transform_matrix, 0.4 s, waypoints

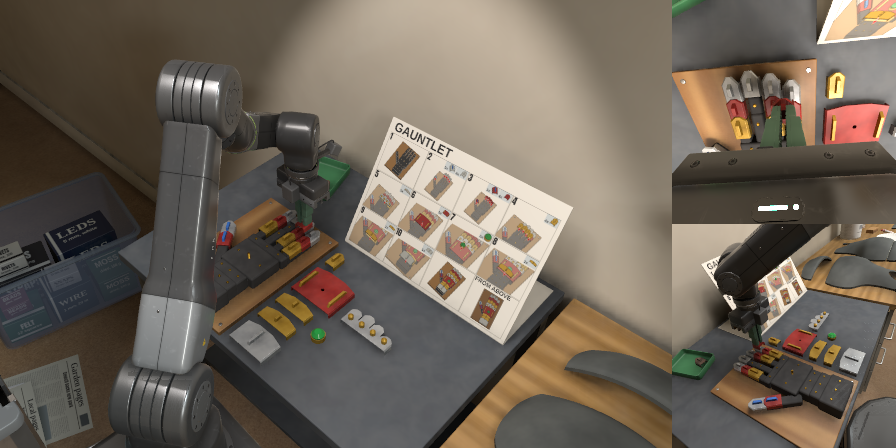R 556 266 76, 0 0 -100, 6 -100 0, 5. Base. Camera -113 -556 1057, 49 53 -69, 73 -68 0
matrix: 0.998 0.058 0.003 0.556 0.058 -0.998 -0.003 0.266 0.003 0.003 -1.000 0.076; gripper: 0.005
base: 0.000 0.000 0.000

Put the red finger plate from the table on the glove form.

matrix: 0.998 0.059 0.004 0.551 0.059 -0.998 0.004 0.312 0.004 -0.004 -1.000 0.061; gripper: 0.000
